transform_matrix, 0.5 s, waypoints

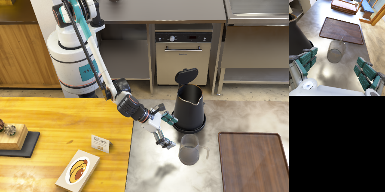R 902 -35 174, 56 48 -67, 66 -75 1, 120. Camera 1486 -618 1305, -55 41 -73, 65 76 -6
matrix: 0.500 0.661 0.559 0.902 0.452 -0.750 0.483 -0.035 0.738 0.011 -0.674 0.174; gripper: 0.120

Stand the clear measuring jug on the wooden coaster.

done
